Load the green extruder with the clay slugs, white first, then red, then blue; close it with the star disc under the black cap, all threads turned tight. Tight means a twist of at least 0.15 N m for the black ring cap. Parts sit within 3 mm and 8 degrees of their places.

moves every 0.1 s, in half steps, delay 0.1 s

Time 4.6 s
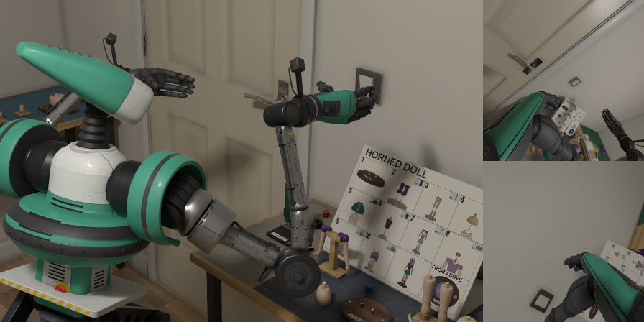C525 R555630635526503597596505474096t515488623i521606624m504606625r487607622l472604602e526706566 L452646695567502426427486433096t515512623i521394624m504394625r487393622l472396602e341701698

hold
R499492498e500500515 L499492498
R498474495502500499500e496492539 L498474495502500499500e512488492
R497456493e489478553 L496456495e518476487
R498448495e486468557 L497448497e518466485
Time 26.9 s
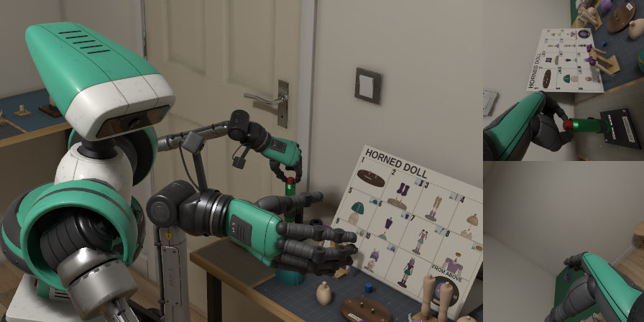C525 R526617459596503526526505404096t515488623i521606624m504606625r487607622l472604602e468699467 L530708678523588542405510531010t515472624i516439626m507455562r490458556l478458551e419691686

L501486497500494500500t500511500i499486499m500501507r500501506l501502505
L508476488500498500500t500506500m499501508r500501505l501501503
L517472475500504500500t500502500m499501508l501501506
L534482449499508498500r500500502l500501504
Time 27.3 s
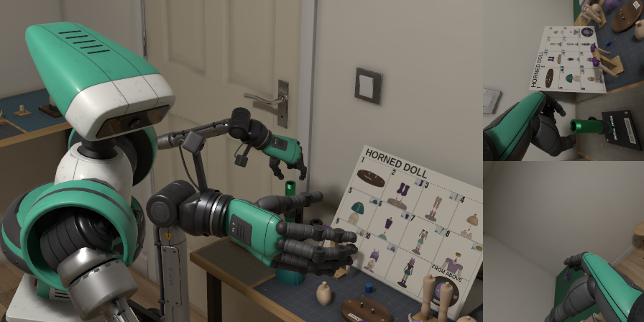C525 R526617459596503526526505404096t515488623i521606624m504606625r487607622l472604602e468699467 L531704677521588543404510528027t515483624i515425625m506456570r490459561l479460555e422687688

L546496428499512498500m500500503r500500502l500501504
L552508421497512499500r500500502e562460511
L551514424497512499500r500500502e571526483
L553514419497514499500r500500502e578568460
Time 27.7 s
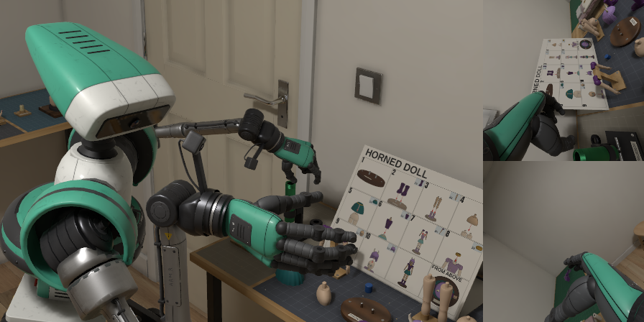C525 R526617459596503526526505404096t515488623i521606624m504606625r487607622l472604602e468699467 L540704662524588540407510535027t515483624i515424625m506456574r490459564l478461559e435682690

L556516411497516499500
L558512410499514498500
L556514411499514498500
L555514413497516499500
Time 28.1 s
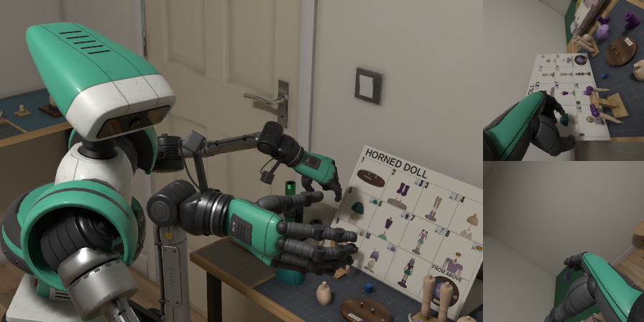C525 R526617459596503526526505404096t515488623i521606624m504606625r487607622l472604602e468699467 L552707644528588537411510544028t515483624i515424625m506456574r490459565l478461559e452694679

L556516415497514499500
L556518415497514499500
L554520416499514498500
L550536422499514498500
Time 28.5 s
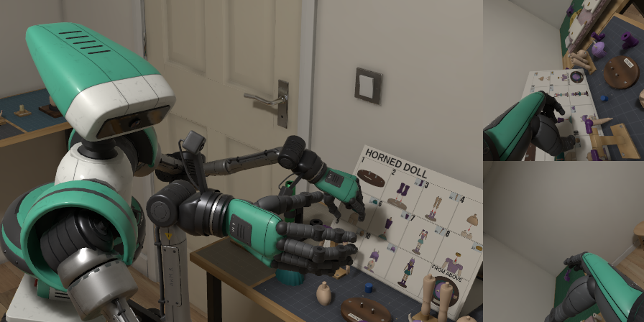C525 R526617459596503526526505404096t515488623i521606624m504606625r487607622l472604602e468699467 L564710625532589533416510553028t515483624i515424625m506456574r490459565l478461559e466699666

L544554429497514499500
L531574453497514497500
L515588475498514496500
L504588494499512498500
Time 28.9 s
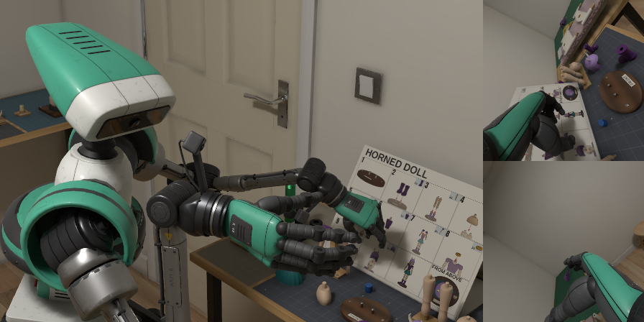C525 R526617458596503526526505404096t515488623i521606624m504606625r487607622l472604602e468699467 L573720613535589529421511560027t515483624i515424625m506456574r490459565l478461559e470702659

L500576500497510499500
L499560503497508499500
L499548503500506500500
L500526500500504500500
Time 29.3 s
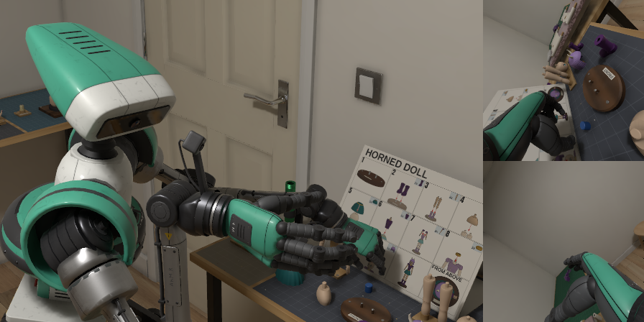C525 R526617459596503526526505404096t515488623i521606624m504606625r487607622l472604602e468699467 L573736612538589526426512566027t515483624i515424625m506456574r490459565l478461559e466706658

hold
hold
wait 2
L498510501t500495500i500504500
L497520499
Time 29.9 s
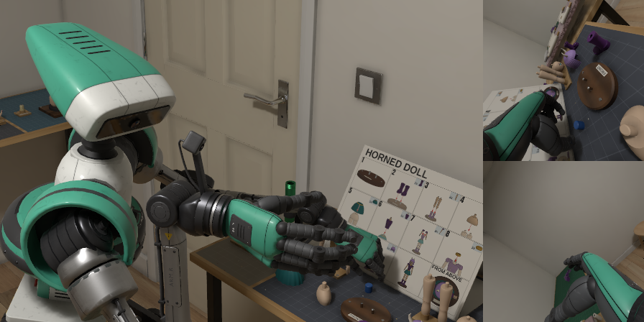C525 R526617459596503526526505404096t515488623i521606624m504606625r487607622l472604602e468699467 L573740612538589525427512567027t515482624i515424625m506456574r490459565l478461559e465706658

L497526499t500495500i500504500
L499526498t500496500i500504500
L499522498t500496500i500504500
L500514500t500496500i500504500
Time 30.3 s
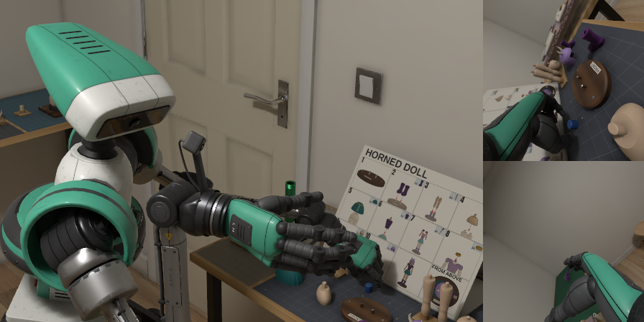C525 R526617459596503526526505404096t515488623i521606624m504606625r487607622l472604602e468699467 L573745612538589525427512567020t515477625i515428625m506456574r490459565l478461559e464708658

L500506500t500495500i500504500
L498502501t500495500i500504500
Lt500495500i500504500
Lt500496500i500504500
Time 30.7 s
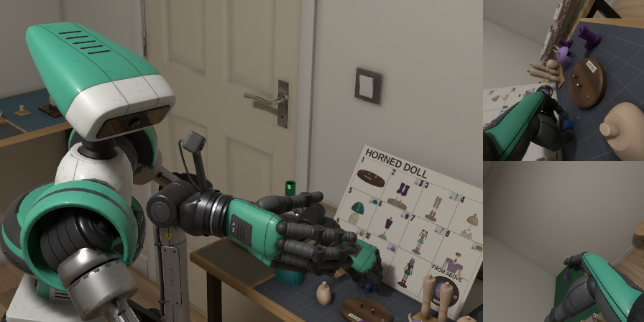C525 R526617459596503526526505404096t515488623i521606624m504606625r487607622l472604602e468699467 L573747611538589525427512567012t515472625i515432625m506456574r490459565l478461559e464708657

Lt500496500i500504500
Lt500495500i500504500
Lt500495500i500504500
L500496500t500498499i500502499
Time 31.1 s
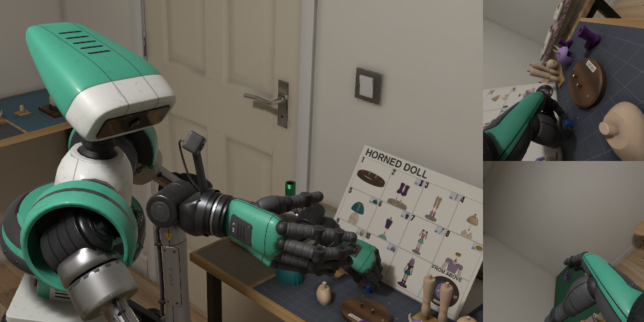C525 R526617459596503526526505404096t515488623i521606624m504606625r487607622l472604602e468699467 L573747611538589525427512567006t515467625i515436626m506456574r490459565l478461559e464708657

L500478500t501494498i501506498m500500499r500500499l501500499
L500456500t501490496i502510496m500500497r500500497l501500497
L500434500500498500500t501489496i502511497
L499418498500496500500m500500497r500500497
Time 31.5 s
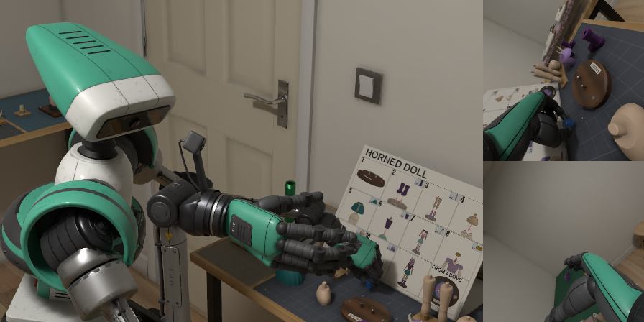C525 R526617459596503526526505404096t515488623i521606624m504606625r487607622l472604602e468699467 L573742611538589525427512567004t515466624i516437625m506456573r490459564l479461558e465707658

L500402500500494500500m500500497r500500497l501500497
L497398503500494500500m500500497
L491398515500494500500i501510497m500500497r500500497
L480406529500494500500m500500497r499500497l500500498
